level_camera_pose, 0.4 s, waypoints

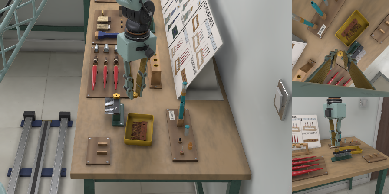R 9 1036 1526, 0 100 1, -86 1 -51, 25. Base. Camera 1136, 3 57 82, 100 -5 0
R502759631500600501414501449025 B500500500

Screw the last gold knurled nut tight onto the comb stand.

R495756625499600500460500408015
